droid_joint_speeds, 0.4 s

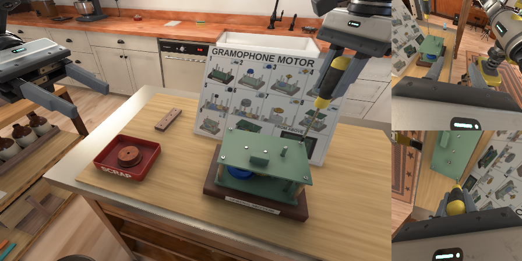R joints 122 21 -111 70 -58 93 96, 510 -121 294, -2 2 -100, 78 62 0, 29. L joints 105 98 -92 114 159 -80 107, 303 266 314, -1 -94 -35, -100 1 0, 59. Torso joints 490. Base. Head 18 41. Camera 120 26 461, 72 24 -66, 31 -95 0

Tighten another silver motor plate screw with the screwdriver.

[-0.14, 0.00, 0.23, -0.03, -0.19, 0.16, -2.17, 0.83, 0.00, 0.00, 0.00, 0.00, 0.00, 0.00, 0.00, 0.47, 0.001, 0.000, 0.000, 0.000, 0.00, 0.00]
